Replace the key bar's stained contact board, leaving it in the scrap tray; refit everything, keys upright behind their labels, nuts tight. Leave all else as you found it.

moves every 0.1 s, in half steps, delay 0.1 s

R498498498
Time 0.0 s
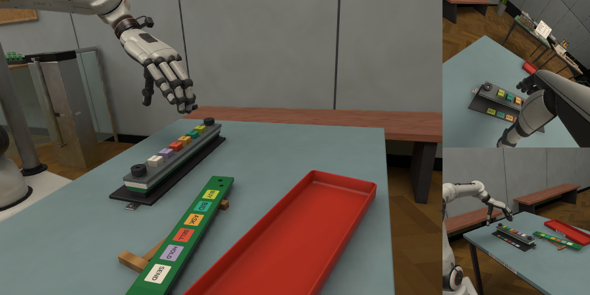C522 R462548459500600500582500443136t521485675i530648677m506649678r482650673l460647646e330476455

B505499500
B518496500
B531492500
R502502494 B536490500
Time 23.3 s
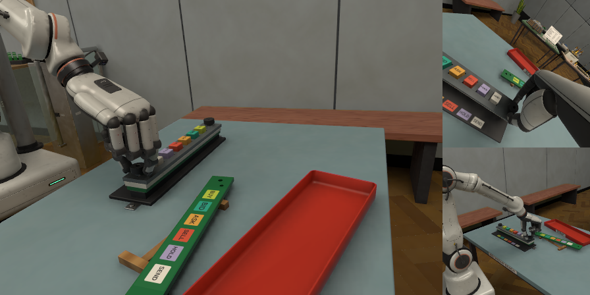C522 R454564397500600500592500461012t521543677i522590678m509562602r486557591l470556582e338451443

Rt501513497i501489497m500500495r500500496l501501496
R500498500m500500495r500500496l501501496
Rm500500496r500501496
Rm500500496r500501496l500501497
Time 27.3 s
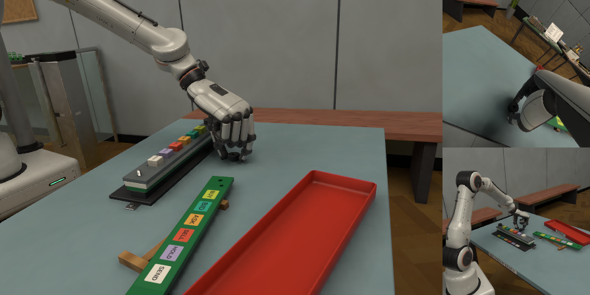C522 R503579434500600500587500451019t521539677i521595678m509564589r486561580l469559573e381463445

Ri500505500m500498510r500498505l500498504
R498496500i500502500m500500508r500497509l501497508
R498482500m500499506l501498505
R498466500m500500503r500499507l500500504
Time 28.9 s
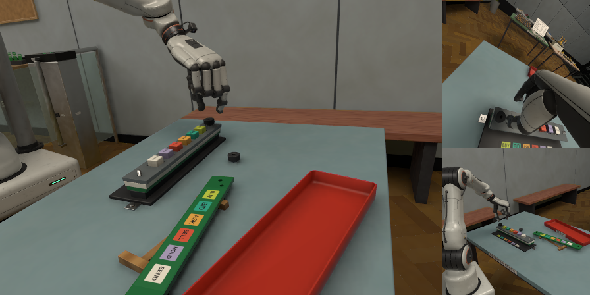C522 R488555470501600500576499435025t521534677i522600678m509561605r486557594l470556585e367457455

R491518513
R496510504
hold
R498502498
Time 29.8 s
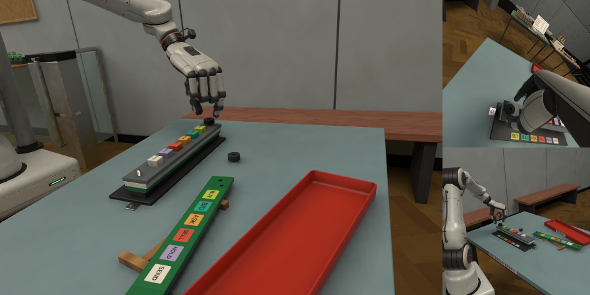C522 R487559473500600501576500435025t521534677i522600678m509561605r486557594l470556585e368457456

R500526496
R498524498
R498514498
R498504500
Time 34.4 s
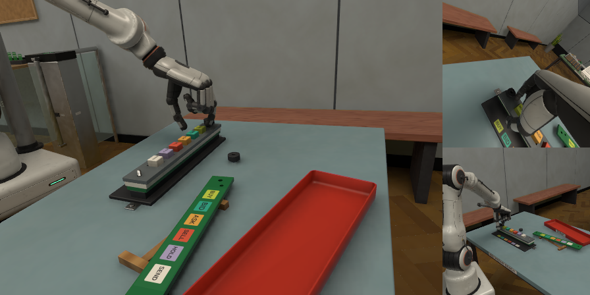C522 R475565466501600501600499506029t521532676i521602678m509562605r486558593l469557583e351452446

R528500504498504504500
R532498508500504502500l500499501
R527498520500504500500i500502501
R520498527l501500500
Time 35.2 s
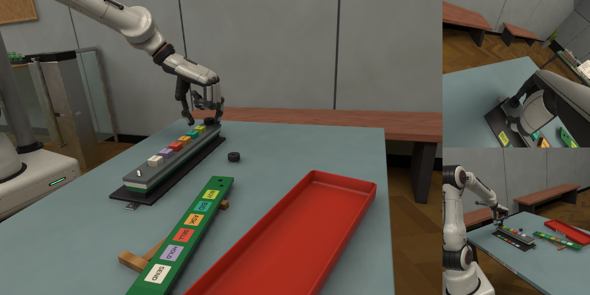C522 R483565475500600500600500500032t521532676i521607679m509562605r486557594l470556584e359454449

R471500518500504500500i501490499
R465500508502504500500i501489499
R464500496502504502500i500489498
R469500484500506502500i499493498
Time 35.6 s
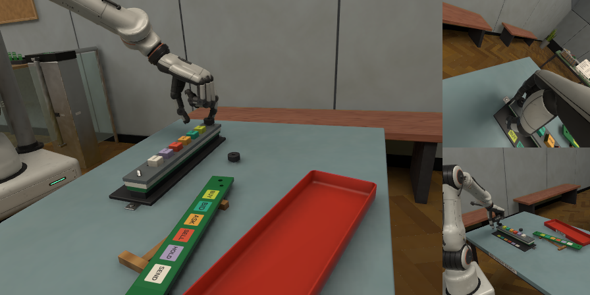C522 R476565478500600501600500497027t521532676i523598678m509562605r486557594l470556584e354453448

R479500477500506500500
R486500471500504500500i499501500
R496498468500504502500i499503501
R506500468500506502500i498505501
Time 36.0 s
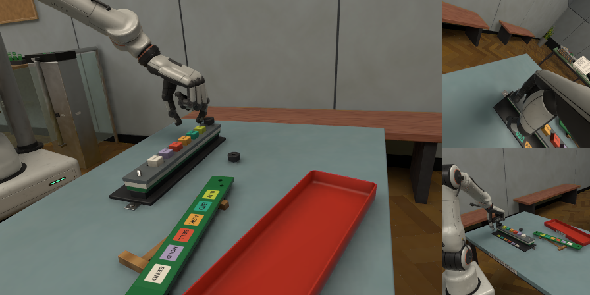C522 R473565473501600501600499494025t521532676i522594677m509562605r486557594l470556584e350452447

R518500475i498506501
R525500482500504500500i498507501
R529498492500504500500i499508501
R530498504498504500500i499507501
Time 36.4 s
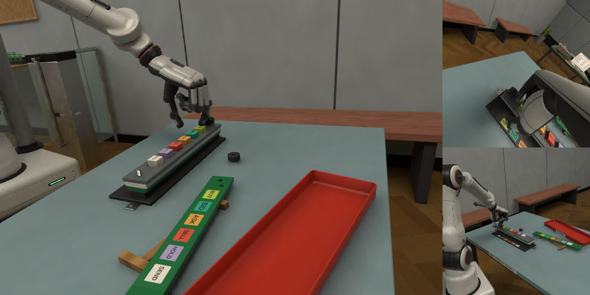C522 R477565468500600501600500491027t521532676i521598677m509562605r486557594l470556584e354453447

R527498516498504500500i500506501
R522498527500504498500
R512498533500504498500
R502498536500504500500i501498500
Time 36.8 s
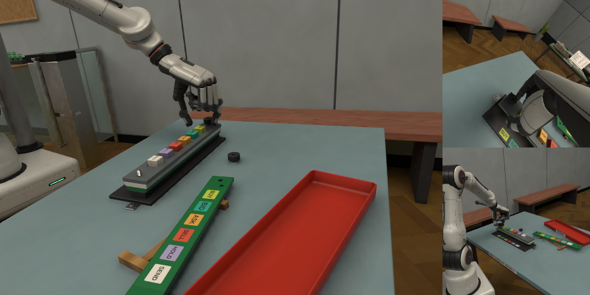C522 R483565472500600500599500487032t521532676i520607679m509562606r486557594l470556584e359454449

R492498536i501495500
R480500529500502500500i502493499
R473500520500504500500i501491499
R467500510500504500500i501490499
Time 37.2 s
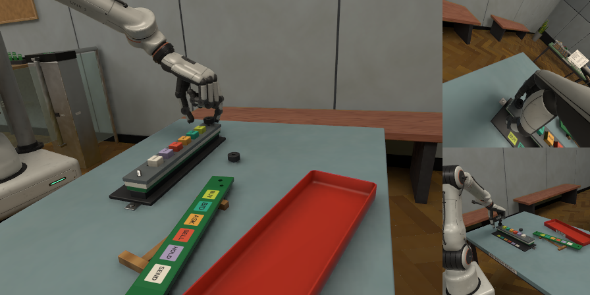C522 R481565478500600500599500485032t521532676i522608679m509562606r486557594l470556584e358454450

R466500498500504500500i500490499
R467498486500506502500i499491498
R474498474500506502500i498495499
R484500469500506500500i498500500
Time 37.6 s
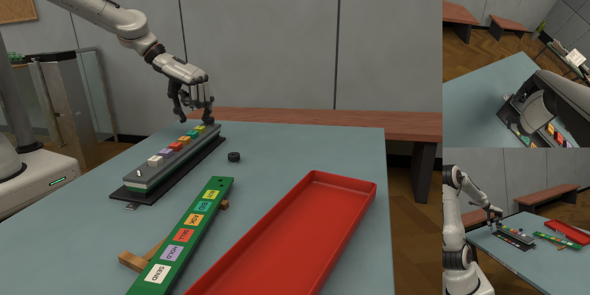C522 R474564477501600500598500481025t521532676i523594677m509562605r486557594l470556584e353453449

R494502468i498503501
R504500468500506502500i498506501
R516500473500506502500i498507501
R523500481500504500500i498508501
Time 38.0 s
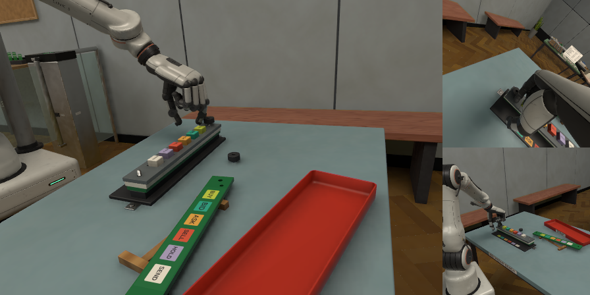C522 R474565471500600501598500478025t521532676i521594677m509562605r486557594l470556584e352452448

R529498492500504500500i499508501
R530498504500504500500i500507500
R527498514500504500500i500504500
R523498523500504500500
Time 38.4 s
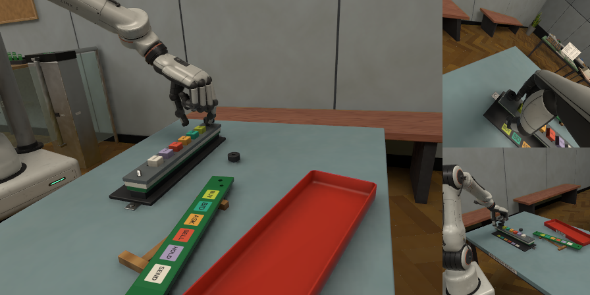C522 R480565470500600501597500475030t521532676i520604678m509562606r486557594l470556584e358454449

R512498529i501498500
R504498534498504498500i501496500
R492498534i501494500
R482498529500504500500i501493499
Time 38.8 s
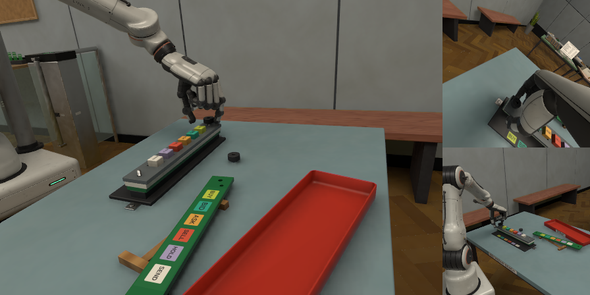C522 R483565477501600500596499472032t521532676i521608679m509562606r486557594l470556584e361455452

R475498520i500491499
R467500510500504500500i500491499
R466500498500506500500i499493499
R467500486
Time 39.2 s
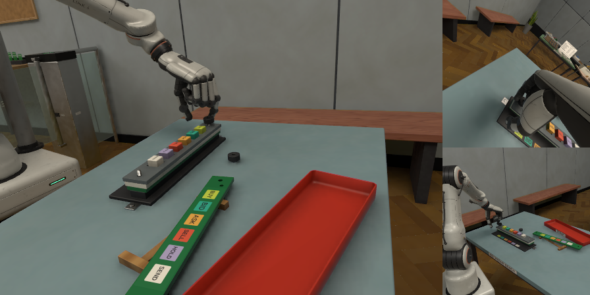C522 R477564481501600500595499469026t521532676i523597677m509562605r486557594l470556584e357454452

R475500476500504502500
R484498471500506502500i499503501
R494500468i498506501
R502500468500504500500i498507501
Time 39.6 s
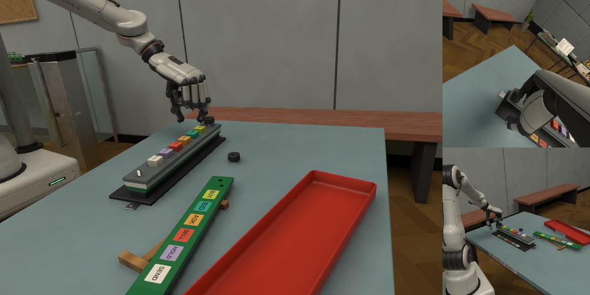C522 R474564476500600500594500466025t521532676i522594677m509562605r486557594l470556584e354453450

R514500473500506500500i498509501
R523500477i499509501
R529500490500504500500i500508501
R530500500500504500500i500505501
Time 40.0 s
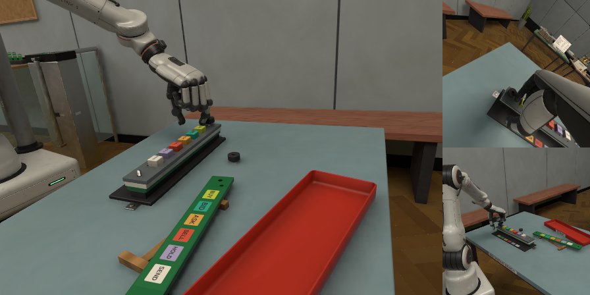C522 R478565470500600500593500463030t521532676i520603678m509562606r486557594l470556584e357453450

R527498512500504500500
R523496521500504500500i500499500
R523496513
R530498496i501496500
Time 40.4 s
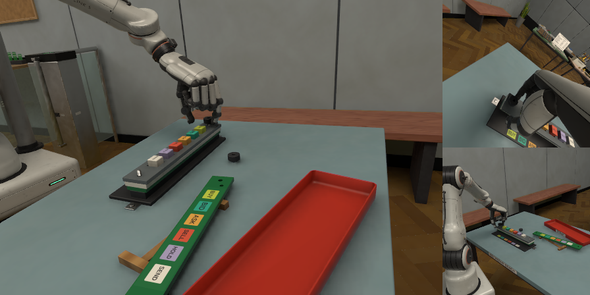C522 R483564473500600500592500460031t521532676i520606679m509562606r486557594l470556584e363455452

R525498488i501496500
hold
R498498498
hold
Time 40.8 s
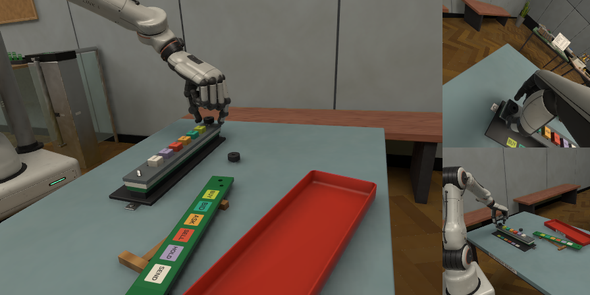C522 R488564472500600500592501460029t521532676i522602679m509562605r486557594l470556584e365456452

hold
Rt500499500i500497499
Rt500503500i500493499
hold
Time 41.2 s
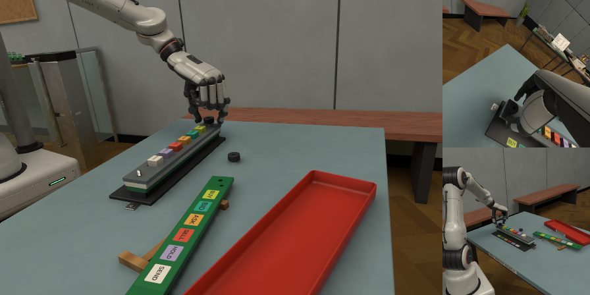C522 R487564472500600500592500460028t521531676i522600678m509562605r486557594l470556584e365456452

hold
Rt500503500i500497500
Rt500503500i500497500
hold
Rt499503500i499496500
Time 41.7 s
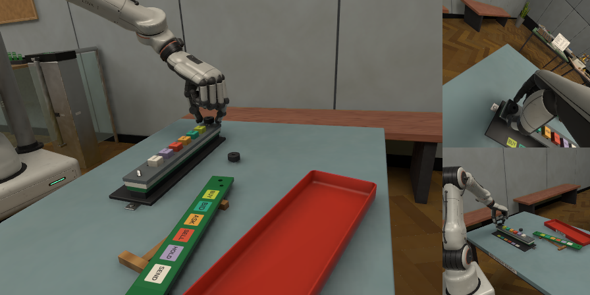C522 R487564472500600500592500460021t522536676i522594678m509562605r486557594l470556584e365456452

Rt499503500
Rt500503500i500496500
Rt500503500i500496500
Rt500504500i500496500
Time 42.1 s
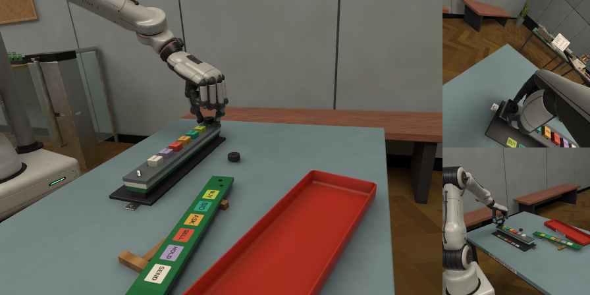C522 R487564472500600500592500460016t521539676i522591678m509562605r486557594l470556584e365456452

Rt500499500i499500500
Rt500502500i500497499m500500499
Rt501507499i501492498m500500496r500501496l500500497
Rt501511497i501489497m500499495r500500496l501500496
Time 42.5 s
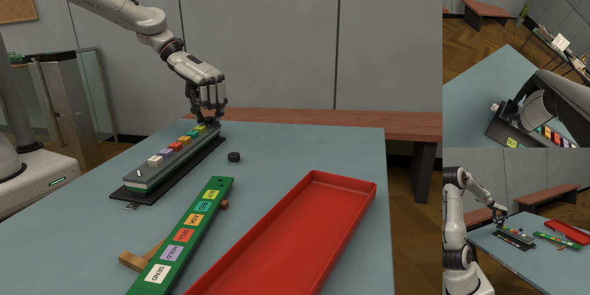C522 R487564472500600500592500460014t521540677i522589678m509562604r486557593l470556584e365456452

Rm500500495r500500496l501501496
Rt501512497i502489497m500500495r500500496l501501496
Rm500500496r500500496
Rt501511498m500500496r500501496l500501497
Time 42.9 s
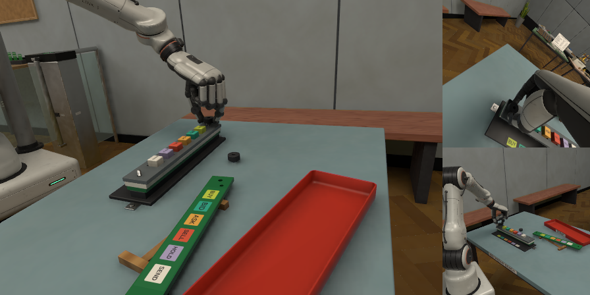C522 R487565472500600500592500460013t521541676i522588678m509562598r486557587l470557579e365456452

Rm500500496r499501496l500501497
hold
R498496500500492500500m500500496r499501496l500501497
R498494500500482500500m500500496l500501497
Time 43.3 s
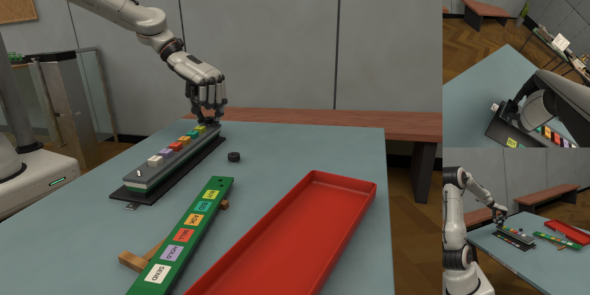C522 R488564472500600500593500464013t521541676i522588678m509562593r486558582l469558575e365456452

R498494500500476500500
R498492500500474498500m500501497r500502498l500501498
R498494498500482498500
R498496498502492500500
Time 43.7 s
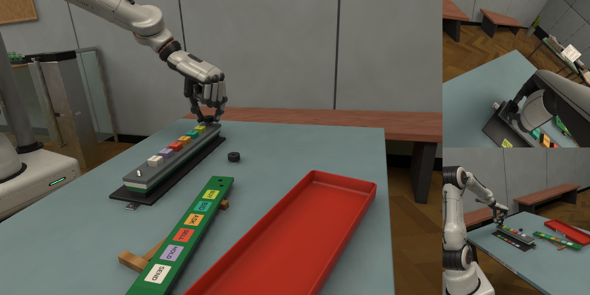C522 R488563472501600500598499479013t521541676i522588678m509563590r486560580l469559573e363455450

hold
hold
R498484500
R504470498500502500500
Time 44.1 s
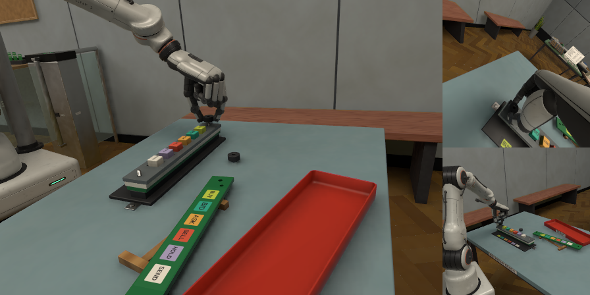C522 R488562472500600500598500480013t521541676i522588678m509563589r486560580l469560572e362455450

R530464500500508500500
R560472500500512500500
R586484501500516500500
R600498500498520500500
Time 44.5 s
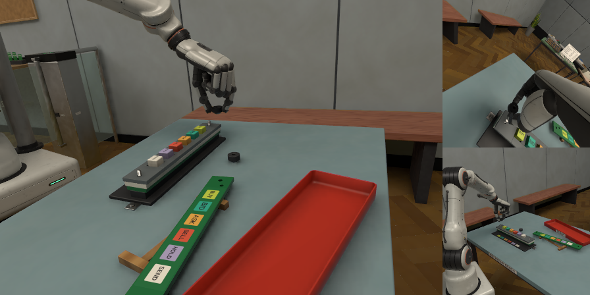C522 R500557472500600501596501471013t521541676i522588678m509563589r486560580l469560572e371458452

R598524500498524498500
R584550499500524498500
R558572500500522498500
R532582500498518496500
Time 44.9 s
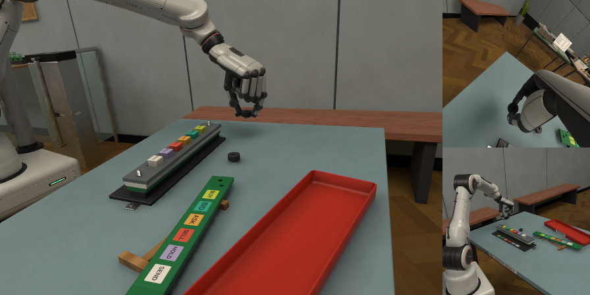C522 R519569472498600501589502454013t521541676i522588678m509563589r486560580l469560572e391470458

R512568501498510496500
R502544500500506496500t502508498i501492498r500501499
R496522500t500503499i500497499
R496508500t500499500i500501500r500499500
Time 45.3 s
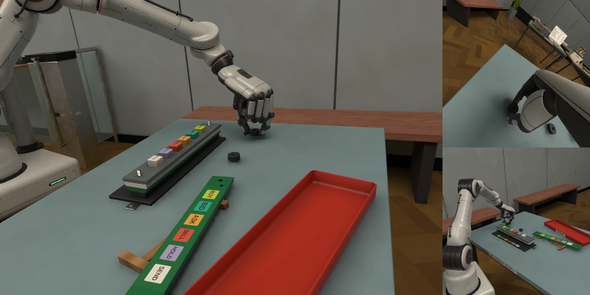C522 R520578472500600501587500450014t521540676i522589678m509563589r486561579l469560572e396475459

Rt500499500i500501500r500499500
Rt500498500i500502500
Rt500498500i500502500
Rt500494500i500507500m500499502r500500502l500499502
